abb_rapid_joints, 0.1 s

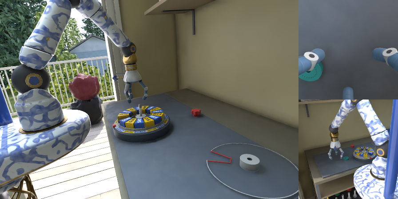R joints -3 27 1 111 -1 42 -15, 490 33 65, 0 0 -100, 94 34 0, 80, tips 0 -48 147, 42 24 147, -42 24 147. Torso joints 489. Base. Camera 16 -730 318, 57 77 -29, 78 -62 -10
MoveAbsJ [-3.1,27.2,1.4,110.8,-1.0,42.0,-14.8], vmax, fine, tool0;
g_MoveTo 80.2;
Set_thumb [0.0,-47.9,146.5];
Set_index [42.1,23.8,146.9];
Set_middle [-41.7,23.7,146.8];
Set_torso [489.2];
Set_base [0.0,0.0,0.0];

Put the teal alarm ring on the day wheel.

MoveAbsJ [-2.9,27.2,1.4,110.7,-0.9,42.0,-15.0], vmax, fine, tool0;
g_MoveTo 80.7;
Set_thumb [0.0,-48.1,146.5];
Set_index [42.6,24.0,147.0];
Set_middle [-42.1,23.8,146.8];
Set_base [-9.6,-23.7,0.0];
